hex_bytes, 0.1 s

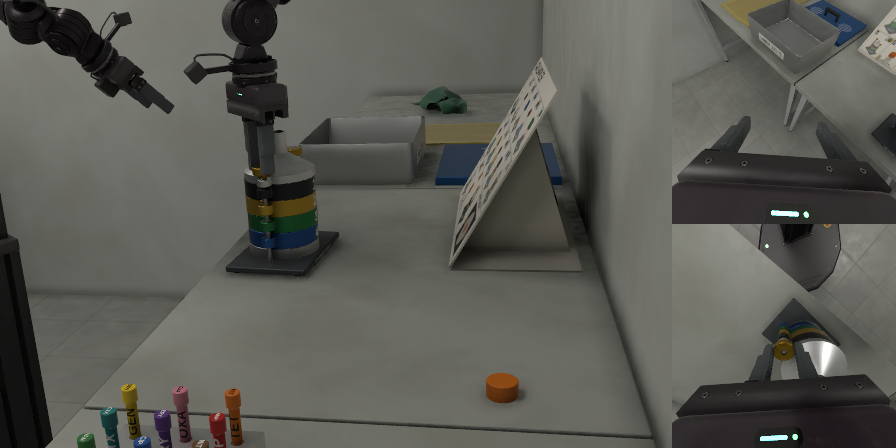R -126 268 1178, 0 100 0, -52 0 85, 30. L -362 226 1568, 59 70 40, 56 0 -83, 95. Base. Camera 438, -2 30 95, 100 5 0

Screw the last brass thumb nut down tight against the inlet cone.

80480580080080080099F7FD7FB7FD800800800240800800800
